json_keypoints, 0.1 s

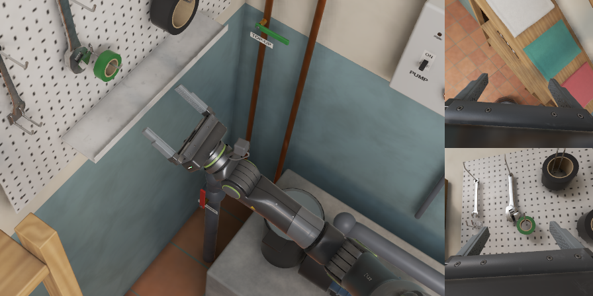R 684 -362 1355, 84 10 54, 11 -99 2, 110. L 427 627 1511, 38 13 -92, 70 -68 19, 110. Camera 215 186 2366, 28 -46 -85, -81 -58 5
{"right": {"points": [583.4, -374.3, 1290.4, 677.1, -298.0, 1353.7, 691.0, -427.0, 1355.7]}, "left": {"points": [381.7, 610.8, 1620.6, 472.9, 582.5, 1523.1, 381.5, 671.5, 1498.3]}}

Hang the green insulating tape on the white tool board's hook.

{"done": true}
